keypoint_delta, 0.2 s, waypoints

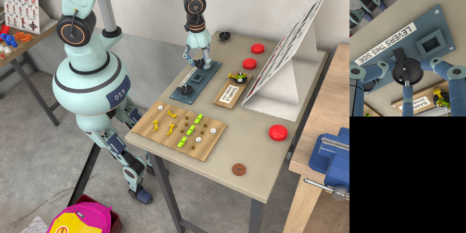R 0 680 923, 0 100 0, 100 0 -7, 46, tips 0 -31 146, 27 15 146, -27 16 146. Base. Camera 744, -11 72 68, 99 16 0

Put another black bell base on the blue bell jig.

R486510482513499490483499510t500510497i487493495m513493495
